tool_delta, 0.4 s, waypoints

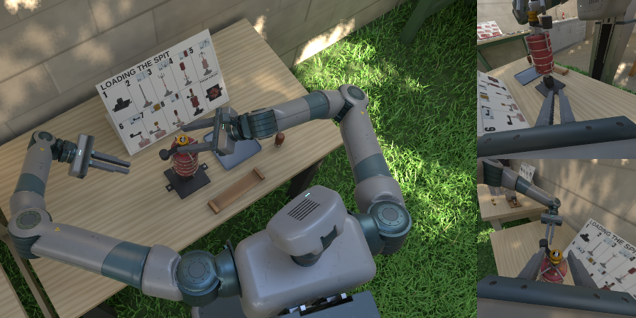R -76 1302 615, -82 57 7, 9 0 100, 58. L -268 1477 591, 89 46 -7, -8 0 -100, 12. Base. Camera 2338, 6 92 39, 100 -6 0

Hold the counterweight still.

R497510419513487490500 L589494484491497510538 B500500500
